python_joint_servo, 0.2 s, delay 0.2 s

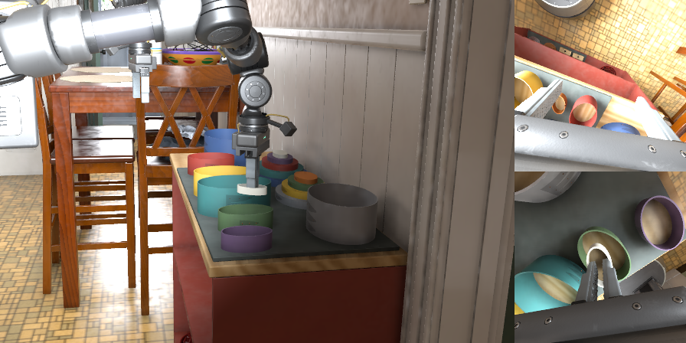R joints 104 18 -118 88 -66 14 18, 572 -172 112, 0 0 -100, -61 -79 0, 9. L joints -36 136 34 121 -61 25 155, 439 371 248, 0 0 -100, 0 100 0, 110. Torso joints 676. Base. Camera 86 -1366 451, 37 90 -23, 92 -38 2
right.servo_j([1.820, 0.306, -2.066, 1.536, -1.158, 0.253, 0.307])
right.gripper.move(0.009)
left.servo_j([-0.622, 2.377, 0.598, 2.119, -1.059, 0.428, 2.713])
left.gripper.move(0.110)
torso.move(0.676)
base.move(0.000, 0.000, 0.000)

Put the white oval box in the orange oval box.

right.servo_j([1.840, 0.199, -1.984, 1.622, -1.197, 0.251, 0.412])
right.gripper.move(0.013)
left.servo_j([-0.622, 2.378, 0.599, 2.119, -1.059, 0.428, 2.714])
